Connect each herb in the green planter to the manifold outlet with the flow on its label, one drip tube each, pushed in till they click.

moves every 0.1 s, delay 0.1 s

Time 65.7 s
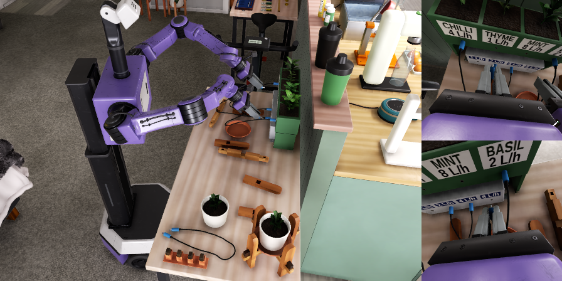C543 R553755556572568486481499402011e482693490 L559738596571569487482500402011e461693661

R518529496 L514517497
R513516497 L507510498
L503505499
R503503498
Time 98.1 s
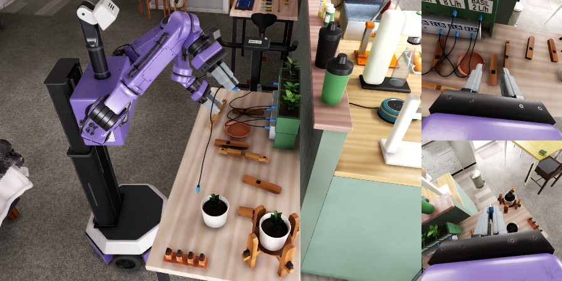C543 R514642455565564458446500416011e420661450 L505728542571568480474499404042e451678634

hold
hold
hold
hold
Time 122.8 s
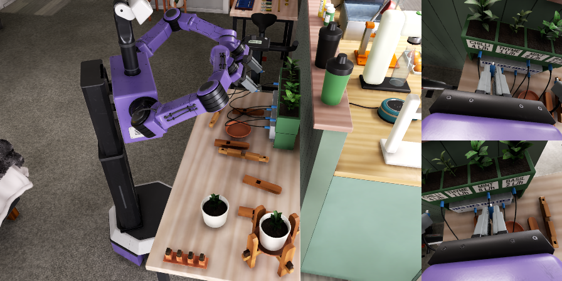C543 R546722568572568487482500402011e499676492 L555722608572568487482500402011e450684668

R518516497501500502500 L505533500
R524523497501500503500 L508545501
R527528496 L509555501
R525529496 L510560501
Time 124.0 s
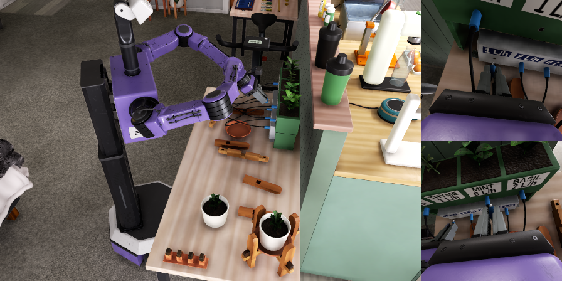C543 R558736566570571487482500402011e503685491 L567764607572568487482500402011e462704662

hold
L501500499
hold
hold
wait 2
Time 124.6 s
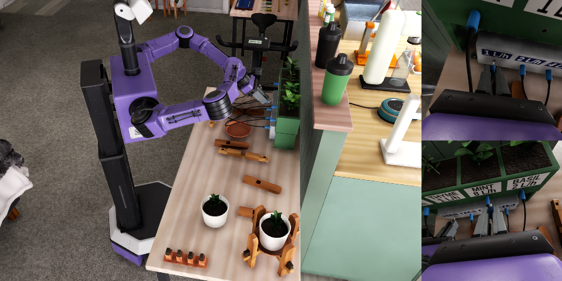C543 R558736566570570487482500402011e503685491 L568764607572568487482500402011e463704661

L503500499
L507500497
L510500496
L511500496
L510500498
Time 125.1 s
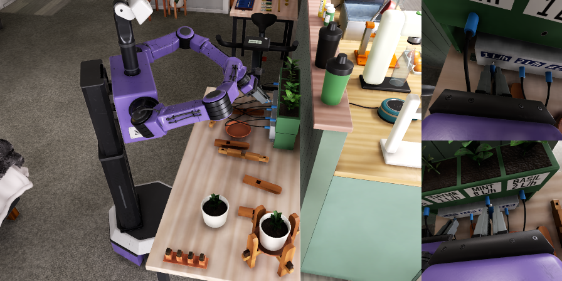C543 R558736566570570487482500402011e503685491 L570764606572568487482500402011e464704659

L511500498500500498500
L513500498
L514500498499500497500
R503502499 L515500497
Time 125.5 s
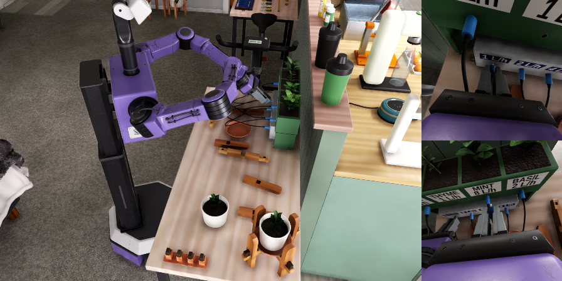C543 R557735566570570487482500402011e503685491 L570764606571569487482500402011e465705658

R503502499500500501500 L517501497499500496500
L517501497
L516501497500500496500
R504502499 L516501497
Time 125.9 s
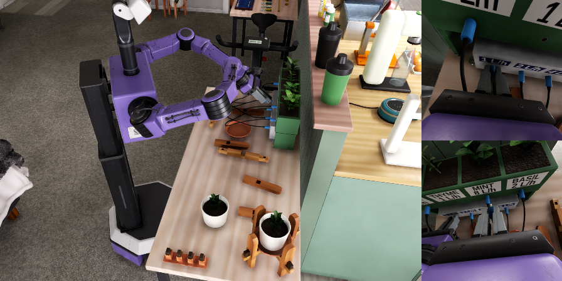C543 R557735566570570487482500402011e503685491 L572764605572568487482500402011e465706657

L517501497500501496500
hold
L516501498
L512501498500500497500
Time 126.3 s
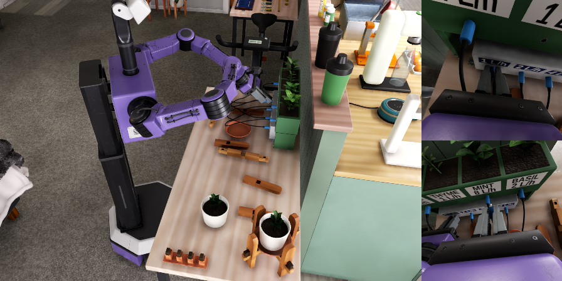C543 R557735566570570487482500402011e503685491 L572764605572568487482500402011e466706656

L509501499500500498500
L505500500500500499500
L501500501499500500500
L499500501
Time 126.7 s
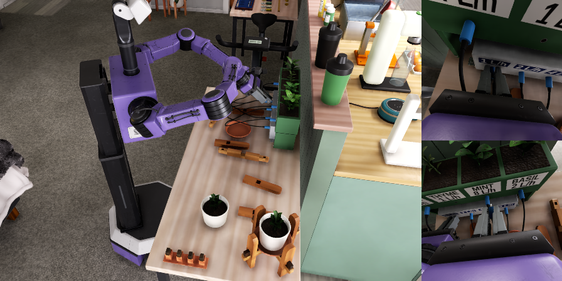C543 R558735566570571487482500402011e503685491 L572764605572568487482500402011e465705657

R501501500 L497500501500499501500
R500500501 L496500501
hold
L496500502
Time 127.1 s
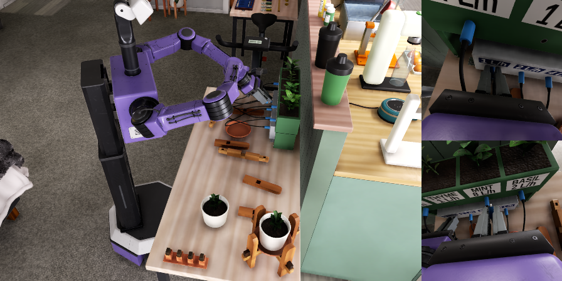C543 R559736565569571487482500402011e503685491 L572764605572568487482500402011e465705658

hold
R498499501 L496500502
hold
L499499501500500500500 B500500500
hold
R499499501
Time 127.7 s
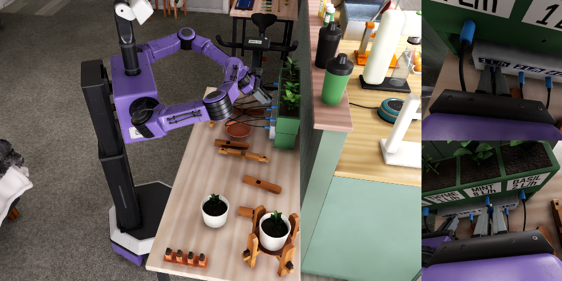C543 R558736566569571487482500402011e503685491 L572764605572568487482500402011e465705658

hold
L500500500
hold
hold
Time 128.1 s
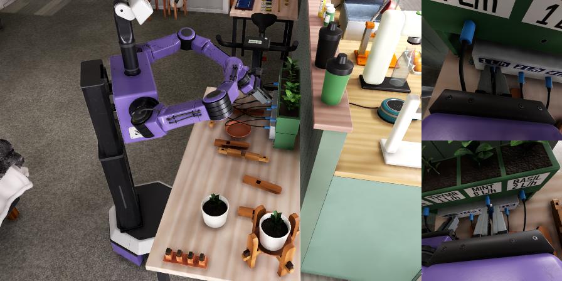C543 R558735566569571487482500402011e503685491 L572764605572568487482500402011e465705658

hold
L500500500500500500513
hold
hold
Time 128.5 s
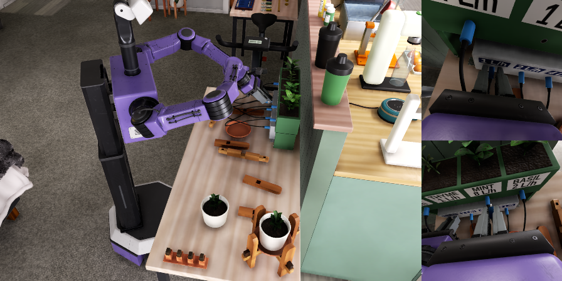C543 R558736566569571487482500402011e503685491 L572764605572568487482500402024e465705658

hold
L497498501
L490493502
L481484504
L473471506
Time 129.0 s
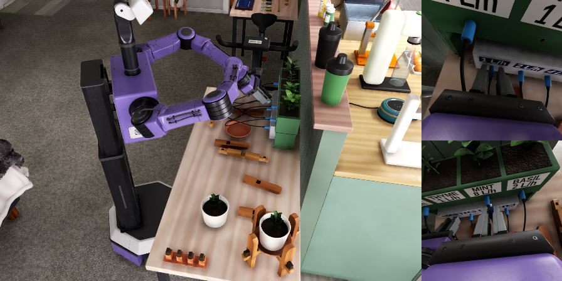C543 R558736566569571487482500402011e503685491 L571763605572568487482500402024e465704658

L467459507500500501500
L465449507
R500500502 L465444509500500501518
R501500509 L471444518
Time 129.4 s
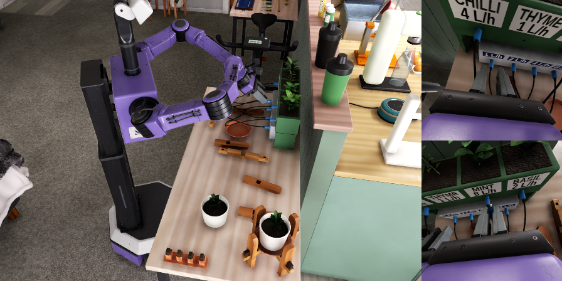C543 R558736566569571487482500402011e503685491 L559748608572568487482500402033e456694667

R502500519 L478447530
R504499535 L489454544
R506500548 L498461554
R507501558 L504466559
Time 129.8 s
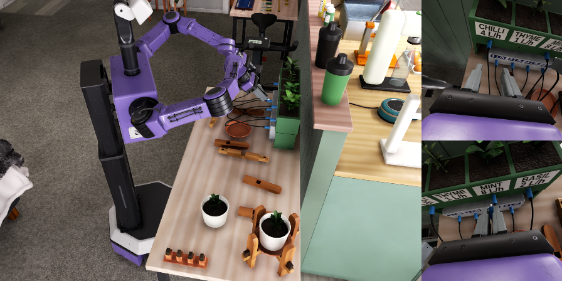C543 R559735575569571487482500402011e504686501 L554732620572568487482500402042e445689674

R510505559500499499500 L505470556
R516515545 L504476546
R522524528 L503482533
R524523511 L502489519
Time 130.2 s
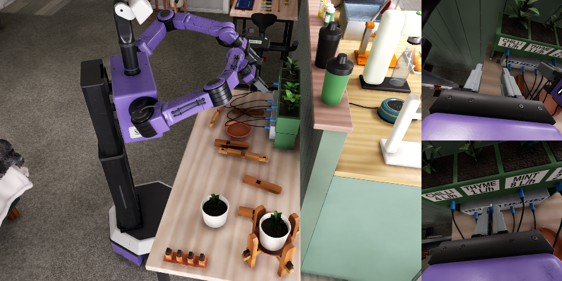C543 R564739591570571487482499402011e503691517 L555724636572569487482500402042e440689678

R522516502
R516509498
hold
hold
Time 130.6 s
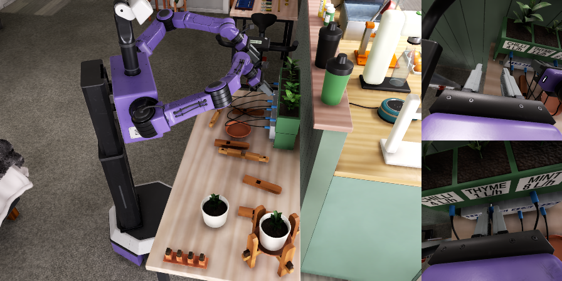C543 R570744591570570488483500402011e504695519 L556722638571569487482500402042e439689679

hold
hold
R501500499
R503500499
R506500499500501501500
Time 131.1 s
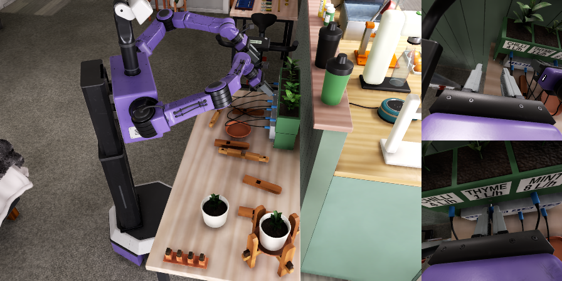C543 R570744591570570488483500402011e504695519 L556722638572569487482500402042e439689679

R508501499
R508501498
R509500498
R509500498
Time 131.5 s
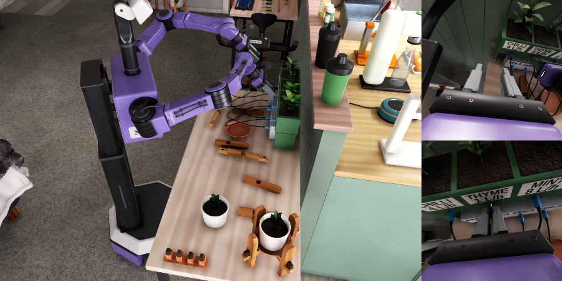C543 R572744591569571487482500402011e504696520 L555722638572569487482500402042e439689679

R511500496500500499500
R513501495500500497500
R516502494
R517502494
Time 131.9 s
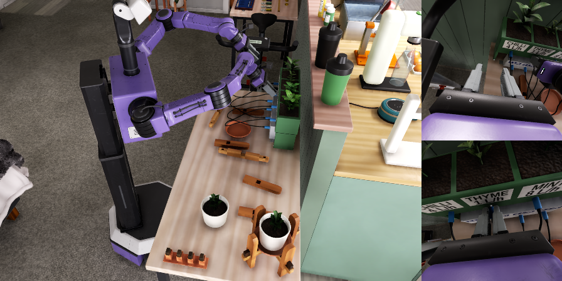C543 R573744591569571487482500402011e504696521 L555722638572568487482500402042e439689679

R519502493500501496500
R521503492
R520503492
R521503492499501496500
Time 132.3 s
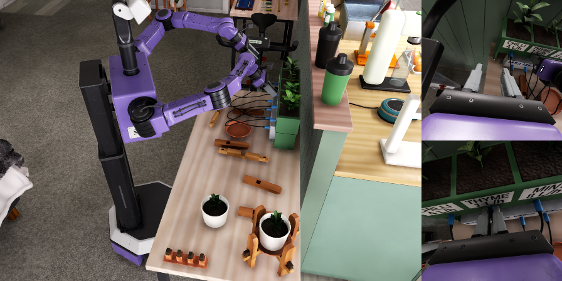C543 R574744591570571487482500402011e504697521 L554722639572568487482500402042e439689679

R523503491
R524504490499501495500
hold
R523504491
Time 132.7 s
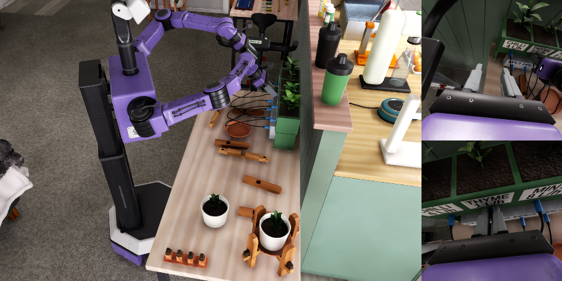C543 R575744591570570487482500402011e504697521 L554721639572568487482500402042e439689679

R519503492500501497500
R514502494500500498500
R509501496500500499500
R504501498500500500500
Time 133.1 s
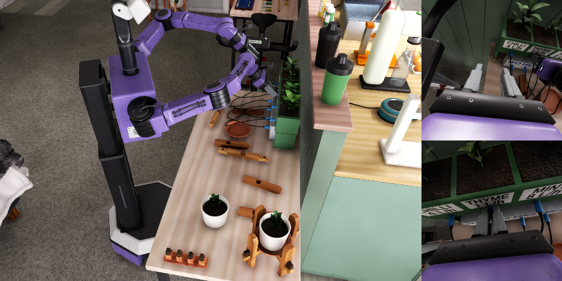C543 R575744591570570487482500402011e504697520 L554722639572568487482500402042e439689679

R501500499
R498500500500500501500
R497499500
R497499501 L500500500
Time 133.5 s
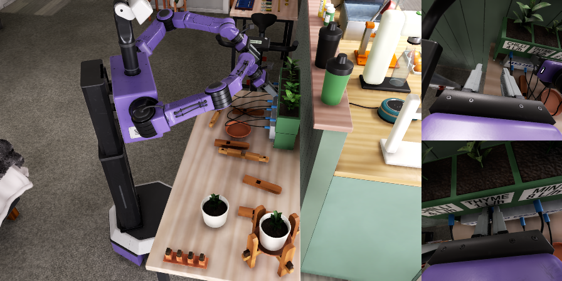C543 R575744591570570487482500402011e504696520 L556722638571569487482500402042e440689679

hold
hold
R499499500500500500500 B500500500
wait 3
R499499500500500500513
hold
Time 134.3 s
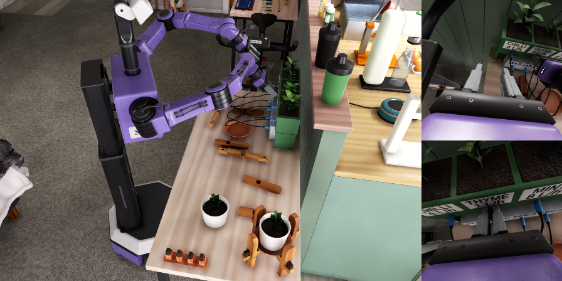C543 R575744591570570487482500402011e504696520 L556722638571569487482500402042e439689679

hold
hold
L500500500
R494495501500500501500
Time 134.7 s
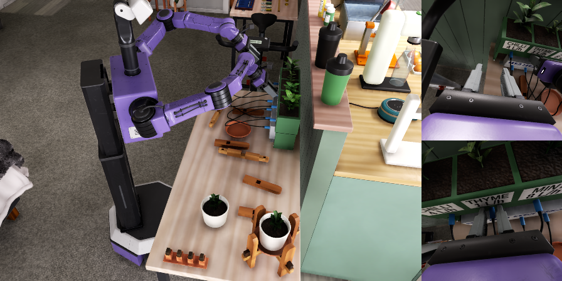C543 R574744591570570487482500402024e504696520 L556722638572569487482500402042e439689679

R485488503
R474476505
R465466507500500501518
R458460508
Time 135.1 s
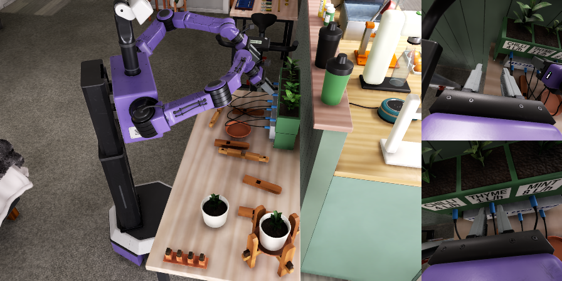C543 R568738592569571487482500402033e503691519 L556722638571569487482500402042e439689679

R454459508
R459465508500500500500
R467473506
R479484504
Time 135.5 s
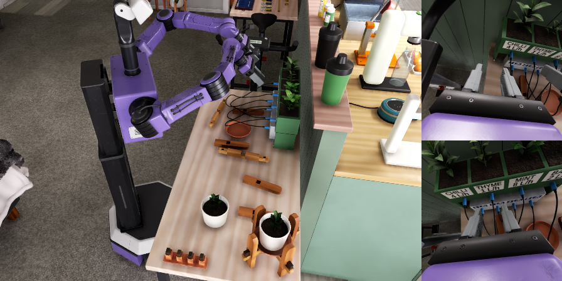C543 R554726594569571488482500402042e500682519 L556722638572569487482500402042e439689679

L500500500
hold
hold
hold
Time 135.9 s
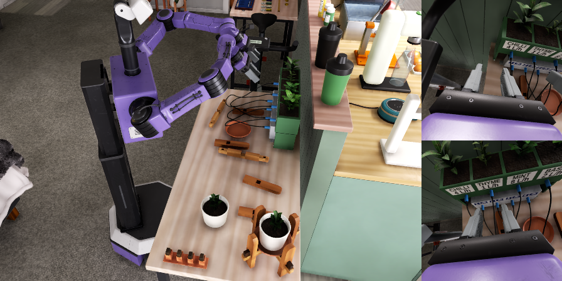C543 R552724595569571488482500402042e499681519 L556722638571569487482500402042e439689679

hold
hold
hold
hold
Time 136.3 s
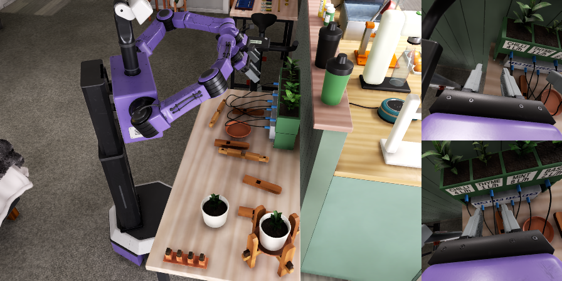C543 R552724595569571487482500402042e499681519 L556722638572569487482500402042e439689679

hold
hold
hold
hold
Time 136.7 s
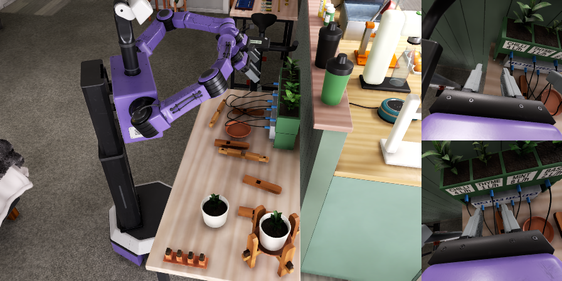C543 R552724595569571487482500402042e499681519 L556722638572569487482500402042e439689679

done
